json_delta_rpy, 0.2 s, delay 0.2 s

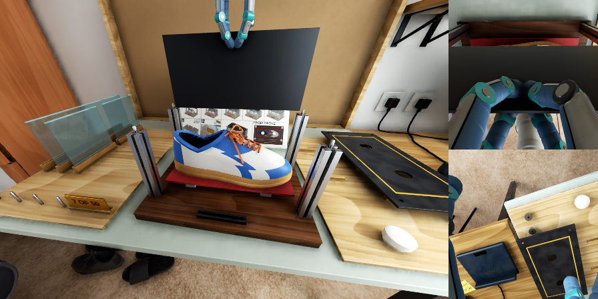R 362 -334 312, 1 0 -100, 69 73 1, 126, tips 0 -71 123, 96 0 108, 0 71 123, -96 0 109. L 499 196 320, -1 -1 -100, 89 -46 -1, 3, tips 0 8 122, 8 0 123, 0 -8 123, -8 0 122. Base. Head 28 32. Camera 157 41 293, 76 39 -52, 46 -89 0

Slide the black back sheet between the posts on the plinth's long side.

{"left": {"position": {"x": -0.6, "y": 0.5, "z": -4.4}, "grip": 0.00}}
